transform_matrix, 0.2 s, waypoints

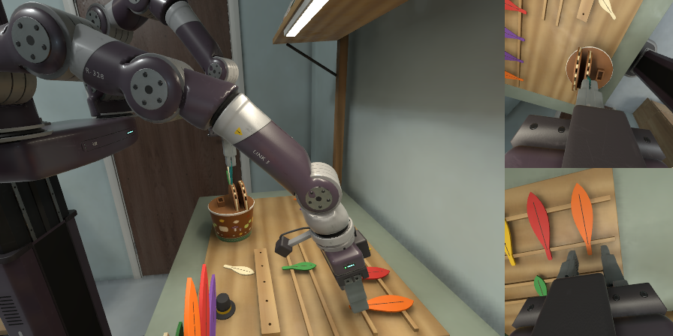R 650 -279 56, 31 1 -95, 0 -100 -1, 40. L 432 2 245, 0 -1 -100, -98 -21 0, 2. Base. Camera 474 -621 413, 2 96 -30, 100 -5 -6
right matrix: 0.952 0.004 0.306 0.650 0.002 -1.000 0.008 -0.279 0.306 -0.007 -0.952 0.056; gripper: 0.040
left matrix: 0.208 -0.978 -0.001 0.432 -0.978 -0.208 -0.006 0.002 0.006 0.002 -1.000 0.245; gripper: 0.002
base: 0.000 0.000 0.000

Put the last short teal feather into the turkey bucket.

right matrix: 0.955 0.004 0.296 0.649 0.002 -1.000 0.007 -0.279 0.297 -0.006 -0.955 0.055
left matrix: 0.208 -0.978 -0.001 0.432 -0.978 -0.208 -0.006 0.004 0.005 0.002 -1.000 0.243; gripper: 0.005
